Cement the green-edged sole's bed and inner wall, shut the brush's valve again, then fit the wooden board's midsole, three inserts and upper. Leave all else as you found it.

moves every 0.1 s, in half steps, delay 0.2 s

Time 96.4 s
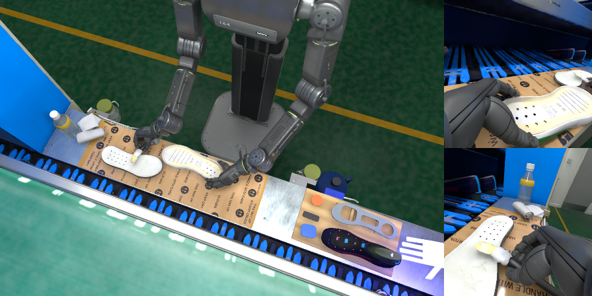C570 R415808366474586456412498547017t513523604i518552606m503552605r490558602l477556592e469749443 L487806340434565539551501586070t513502605i518420606m504419605r490419602l477423591e573747392

Rm500495500r500494500l500494500
Ri500501500m500495500r500494500l500494500
Rt500503499m500499499r499492499l500497500
Rt500508499i500498500r499492500
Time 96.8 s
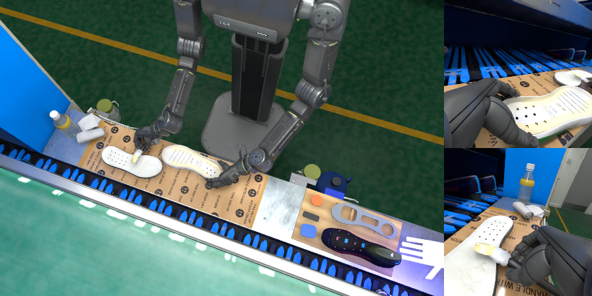C570 R415808366474586456412498547015t513522604i518551605m503547606r490554603l477548592e469749443 L487806340434565539551501586070t513502605i518420606m504419605r490419602l477423591e573747392

Rt501512498i500496499m501499499r499495500
Rt500510498m501496498r500498501
Ri500495499m501493497r500498501l500499500
Rt500508498m500492497
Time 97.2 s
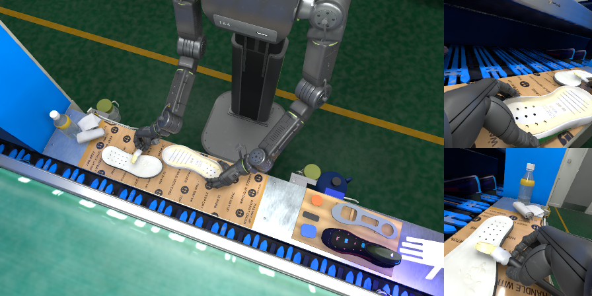C570 R415807366474586456412498547012t513525604i518551605m503548606r489547602l477545592e469749443 L487806340434565539551501586070t513502605i518420606m504419605r490419602l477423591e573747392

hold
hold
hold
Rt501518494i499492497m501492496
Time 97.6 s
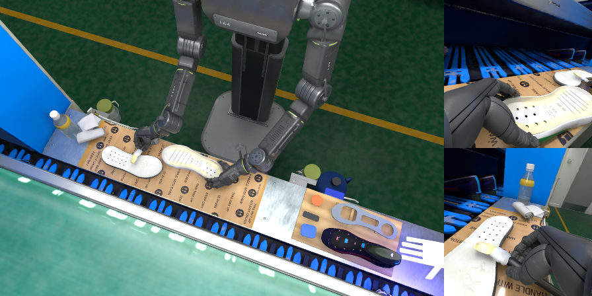C570 R415807366474586456412498547011t513524604i518550605m503547606r490546603l477544592e469749443 L487806341434565539551501586070t513502605i518420606m504419605r490419602l477423591e573747392

R501504499t502529488i499486494m501489494
R501492499t503533484i499483493m501487493 Lt501486501i500509501m499505500l496498499
R501474499t503534483i499482492m501486492r500498500e497502508
R500450500r500497499l501497499
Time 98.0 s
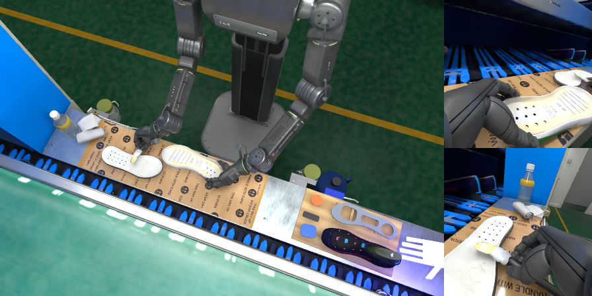C570 R415807366475586456412498547010t513526604i518550605m503547606r490546603l477545592e469749443 L487806341434565539551501586070t513502605i518420606m504419605r490419602l477423591e573747392

R503430500501496501500t501526489i497486494m501488494r500496499
R513432499510480510500t501524490i496487495r501494497
R523442497521462518500t501528488i496485494l500497499
R530462493528448526500t502531486i498483493m503488494
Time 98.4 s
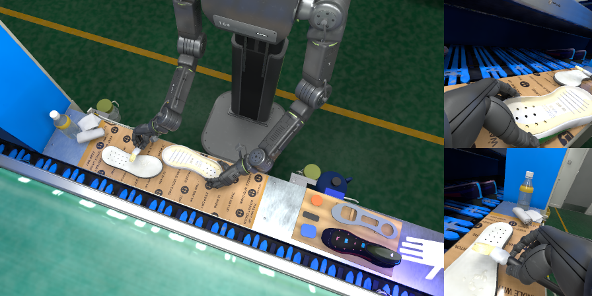C570 R416799366475586456411497546009t514526604i520549605m501545606r489543603l477544592e469750445 L487806340434565538551501586070t514502605i518420606m503419605r490419602l477423591e573747393

R533476493534442528500t501528488i498485494m503489495r500499499
R537486492534438528500t500526489e462496535
R537490492535438530500t499525490i498486494m503490495l499500500
R535492493534438528500t499524490m503490494r500500501
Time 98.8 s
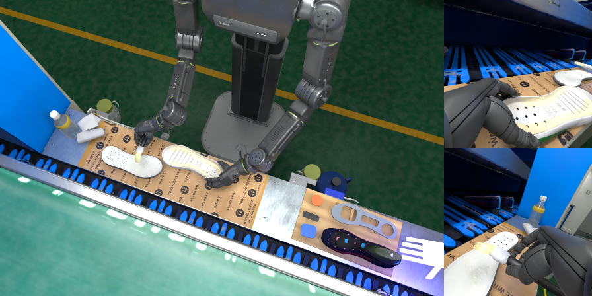C570 R420793365474589463404479517009t514526604i518550606m501545606r490542602l477542591e467750451 L487806340434565539551501586070t514502605i518420606m503419605r490419602l477423591e573747393

R535492493534438528500t499527488i500484493m502489493
R535492493534438528500t499526489i498485494m501489494r500499500l500499500
R538490493534438528500t498524490i498486494r500498499l501499500
R538492493535438530500r500498499
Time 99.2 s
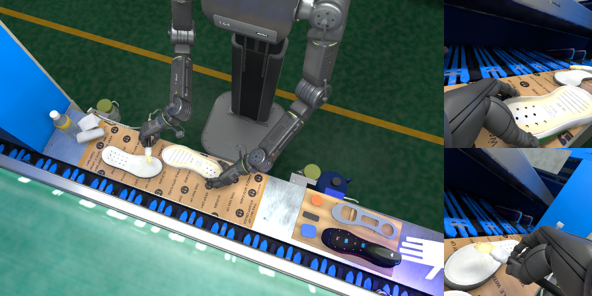C570 R426792363471591472410464477008t514526604i519549605m501545606r489543603l476543592e460749456 L487806340434565539551501586070t514502605i518420606m503419605r490419602l477423591e573747392

R537492492534438528500e443486514
R535492493535438527500
R535490493535438527500t498527488i499484493m502488493
R537492494535438527500t499530486i499482492m502487492
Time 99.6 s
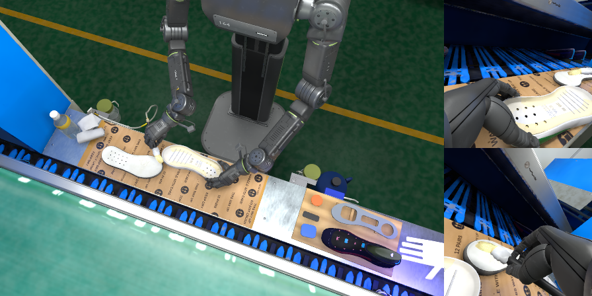C570 R432790362464591479431459440009t514526604i518550605m502545606r489542602l477542592e453747459 L487806340434565539551501586070t514502605i518420606m503419605r490419602l477423591e573747392

R535492493534438528500t500533483i499481491m502486492
R530492496530448524500t499533484m502487492r501495498
R524494496523458520500t499532484
R516496499514474511500t498534483i495483492l500498499
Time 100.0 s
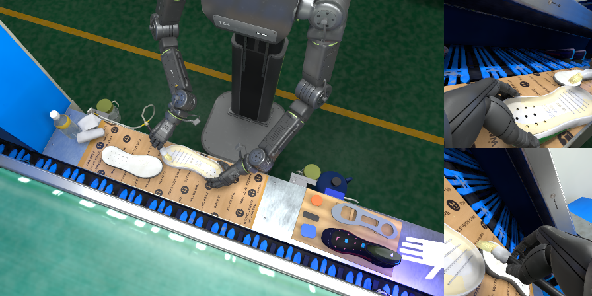C570 R438789361456588483464465414008t515526604i520549605m503545606r489542602l477542592e444744460 L487806340434565538551501586070t514502605i518420606m503419605r490419602l477422591e573747392

Rm502489493r501497499
hold
Rt500535483r500500499l502497499 Lm501505500l495498499
hold
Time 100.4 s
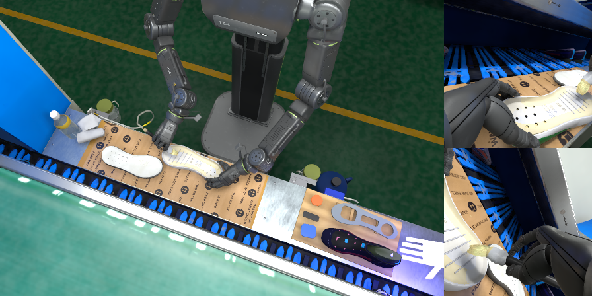C570 R440789360453587483479471407006t513525604i524546604m501542604r490540602l477544592e439743459 L487806340434565538551501586070t514502605i518420606m503419605r490419602l477422591e573747393

Ri493484492r500499499
R490500507497502500500t500531485m503491495r501498499
R472504517494504500500t500528488i495485493
R455508525492506500500t500523490i502485494l498501500e480486525
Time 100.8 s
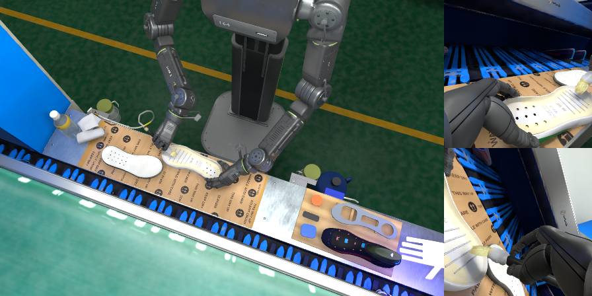C570 R440789360453587483479471407006t512527604i518549605m501543604r490540601l479542592e439743459 L487806340434565538551501586070t514502605i518420606m504419605r490419602l477423591e573747392

R448510530490508501500t501510497i503491497m501497500r500501500e480484528
R455514525490508501500t500502500i502494499m501500501r500501501e486488523
R474520517t499499501i500495499m501500501r500501501
R487522510
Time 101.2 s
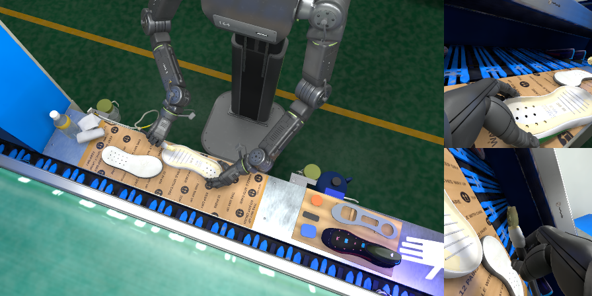C570 R433790364452586481476466409000t512537601i517544604m503538603r490539601l477542591e436741463 L487806340434565538551501586070t514502605i518420606m504419605r490419602l477423591e573747393

R494520508t500503500i500496499m500499500
R490514504r499500500
R482508499500502500500
R480502489i500495498m500498499
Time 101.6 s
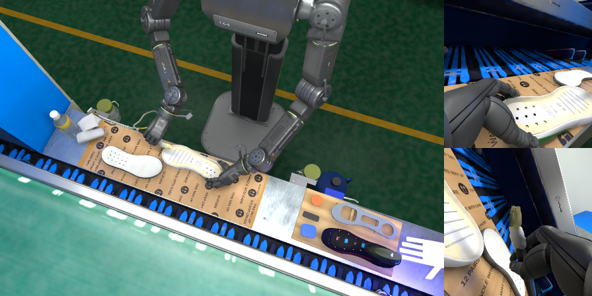C570 R430794366452585480475464410000t513534603i517543604m503539604r490540602l477542591e436740465 L487806340434565538551501586070t514502605i518420606m504419605r490419602l477423591e573747392

R483500480500502500500t499505498
R490498473500502500500
R496496470m501498500
R501498470500504500500
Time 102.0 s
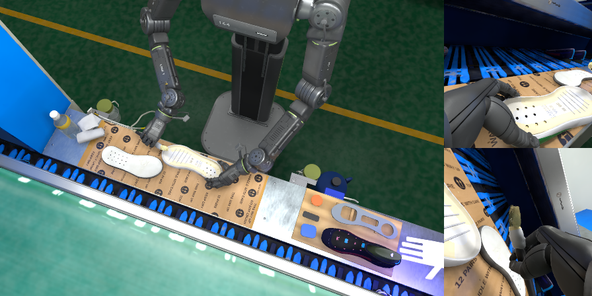C570 R427794364452585480473464410000t513535603i518543604m503538604r489540602l477542591e436740463 L487806340434565538551501586070t514502605i518420606m504419605r490419602l477422591e573747392

R507498470t499504499
R511498472t499506498i499494498m500498499r501499500
R516498473499502499500t499509497i499493497m500497498
R520498477497502497500t499511496i499492497
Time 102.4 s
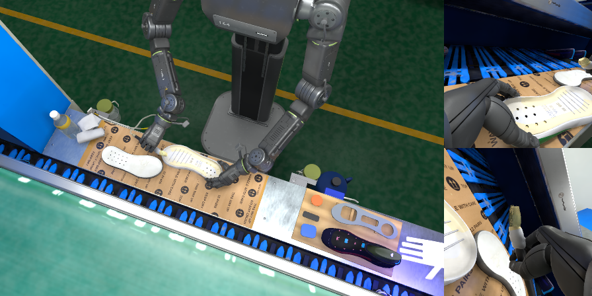C570 R427794359451585481472464411000t513534603i518543604m504538605r489540602l477542591e437742459 L487806340434565538551501586070t514502605i518420606m504419605r490419602l477422591e573747393

R523500483496504496500t499513495i499491496m500497498r500498499
R527500485496504496500t499514494i499489495m500496498
R530500487496504496500t499515494
R533500490496504496500i500488495m501496498
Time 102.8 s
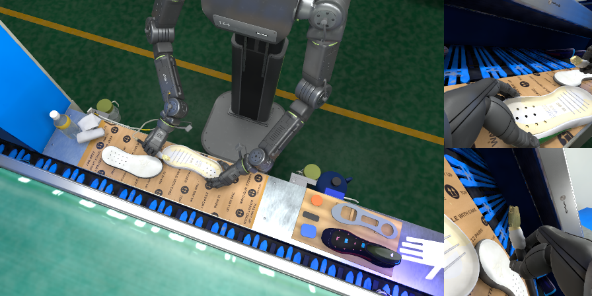C570 R430794355452586481470464412000t512535603i517543604m503537604r490539602l477542591e440744455 L487806340434565538551501586070t514502605i518420606m504419605r490419602l477422591e573747393

R535500493496506496500
R525500497
R504500504500500500500e494498500
R483498508501496501500m501496498
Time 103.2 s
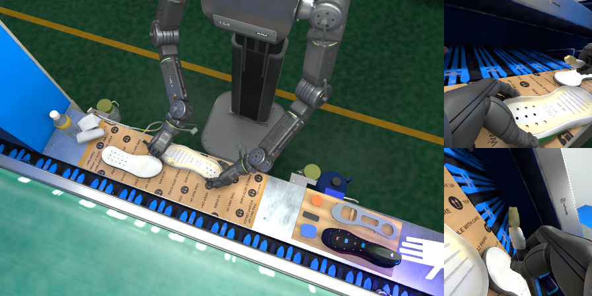C570 R435795353454587480466462414000t511535603i514543604m503536604r490538601l477542591e444745453 L487806340434565538551501586070t514502605i518420606m504419605r490419602l477422591e573747393

R472498511503494503500 Lt502486501m499505501r501503500l496498499
R470496513504494504500t499512495i502489496
R473496515504496504500t499506498i503493497m501498499
R476496518503496506500t499504499i502494498m501499500r500501500 Lt501483501i499510501m499505500l496497499
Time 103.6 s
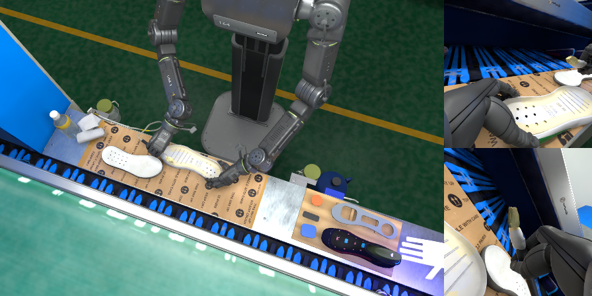C570 R433795354454586480468463413000t511535603i514543605m503536604r490538601l477542591e443745454 L487806340434565538551501586070t514502605i518420606m504419606r490420602l477422591e573747393

R479498521503496506500m501499499 Lt500481501i499511501
R482498524t499506498 Lm500506500r500503501
R486498525503498503500i500494498
R489498528501498501500 Ll497500500
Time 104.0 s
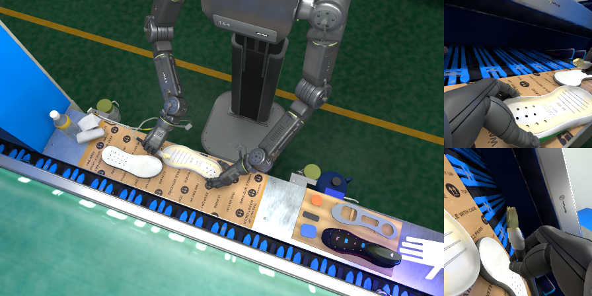C570 R429794357452585481471464411000t512534604i517543605m503537605r490539601l477542591e439743456 L487806341434565539551501586069t515502605i518420606m503419606r490420602l476421590e573747393

R493498530501496501500 Lt500480500r500502500
R499500530
R503500531
R508500528500496500500
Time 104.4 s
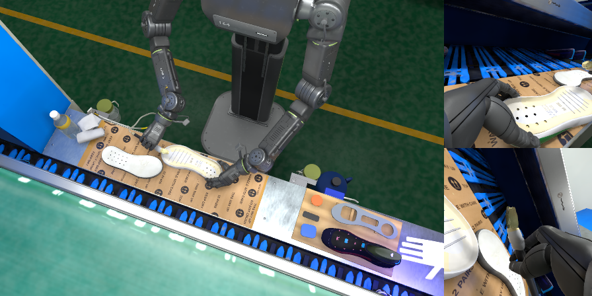C570 R427794362451585481472464411000t512534604i517543605m504537604r490539601l477542591e437741460 L487806340434565539551501586069t515502605i518420606m504420606r490420602l476420590e573747393

R513500530 Lt499482501i500511501m500505500
R523500520
R535502504499500499500 Lt499484501i500510501
R544504493496500496500 Lt499483501
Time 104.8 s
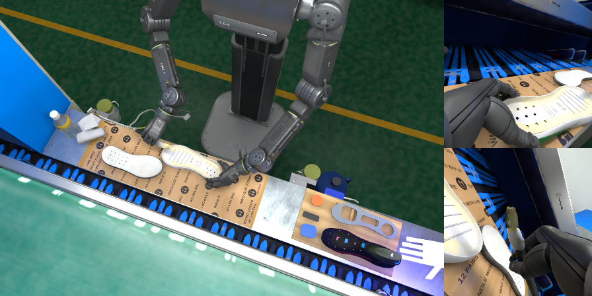C570 R428794366451585480474464410000t512534604i517543605m504537604r490539601l477542591e436740465 L487806340434565538551501586069t514502604i518420606m504419606r490420602l476420590e573747392

R545502492496500496500t499507497i500493497m500498499 Lt500481501
R544502493494500494500t499510497i500492497m500497499e518510493 Li500511501
R540502494496500496500t499512496i499491496 Lt500480500
R538502493496500493500t499514495i499490496m501496498 Lt501479500m500506499
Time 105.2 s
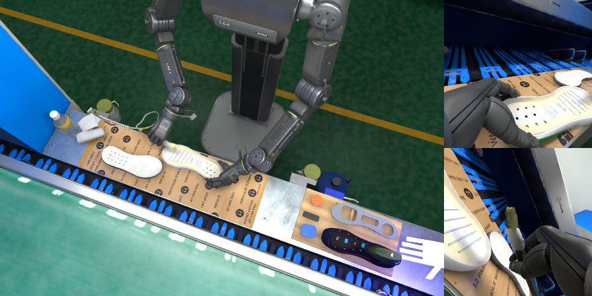C570 R435795366453586479473463411000t512534603i518542605m503537604r490539601l477542591e440742465 L487806340434565538551501586070t513502605i518421606m504419606r490420602l476420590e573747392

R538502493496500493500t499515493i499489494r500499499
R533500493t500517492i499488494m501496497 Lt501480501
Lt501483501m500505500
Rt499514494i497491495 Lt500485501i499509501
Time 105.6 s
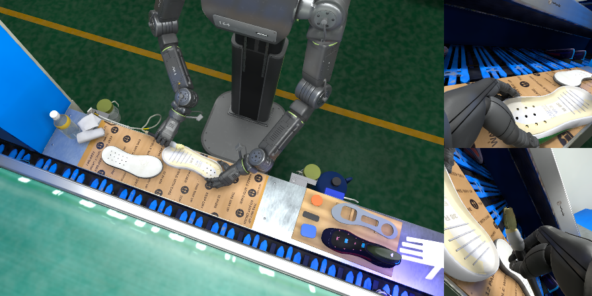C570 R441796364456587477472462412000t512535603i519540604m504536605r490540601l477542591e443743464 L487806340434565538551501586069t513502604i518420606m504419605r490420602l476420590e573747392

Rt499510497i498492497m500497499l501500500 Lt500486501r500502500
Rt499506498i500493498m499498499r500501501l500500501 Lm499504500l498500500
Rt499505498i502494498
Rt499506498
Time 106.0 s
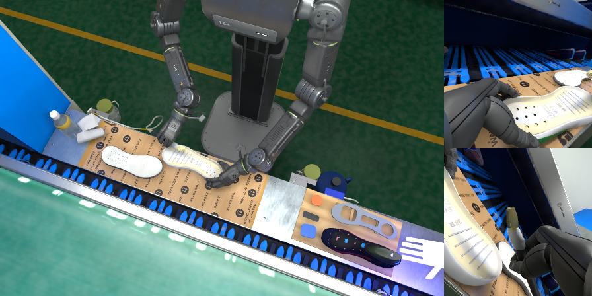C570 R443796364457587476471462412000t512534604i515542605m504536605r490539601l477543591e444744463 L487806340434565539551501586070t513502604i518421606m504419605r490420602l476420590e573747392

Rm500499499l500499499
Rl500498499 Lt501484501m500504500
hold
R496486501497508497500l499500500
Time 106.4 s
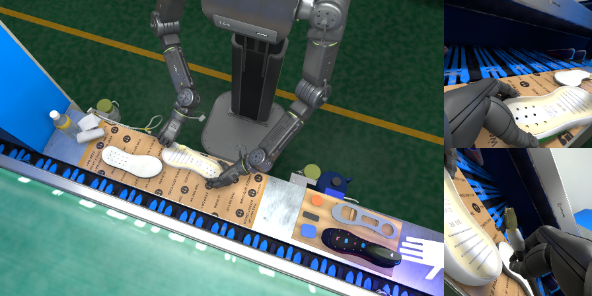C570 R443796364457587476472462412000t512534604i517542605m503536604r490540602l477542592e444744463 L487806340434565539551501586070t513502604i518421606m503419605r490420602l477420590e573747392

R490474501497516494500l501500500
R479478501494536489500
R466490503494552483500
R458502503493564479500
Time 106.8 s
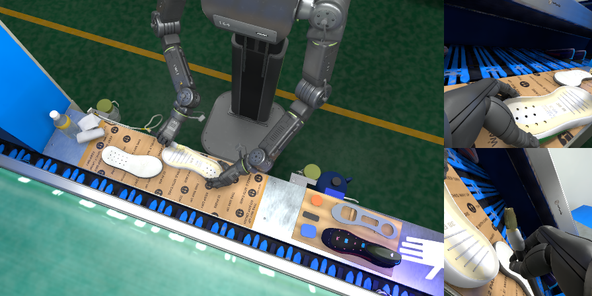C570 R442793364457588478466462414000t512534604i517542605m503536604r490540602l477542592e445744464 L487806340434565539551501586070t513502604i518421606m504419605r490420602l477420590e573747392

R455506503492568477500t499509497i500493497m501498499r500499500
R455508503492570477500t499511496i500492497
R455508503492570477500t499513495i500491496m501497498l499500500e569518448
R453508504492572477500t499515494i499489495m500496498r500498499e567514442
